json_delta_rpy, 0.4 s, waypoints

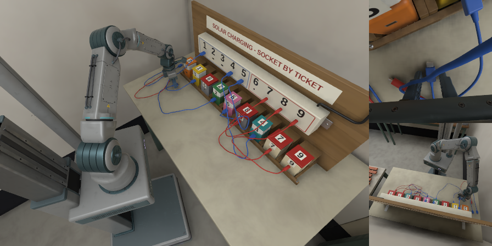R 399 503 14, 9 0 -100, 0 -100 0, 31. Base. Camera 314 -368 784, 7 60 -80, 96 -25 -10

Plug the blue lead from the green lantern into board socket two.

{"arm": {"position": {"x": 0.0, "y": -1.0, "z": -0.7}, "rotation": {"roll": 0.1, "pitch": -0.5, "yaw": 0.0}, "grip": 0.00}}
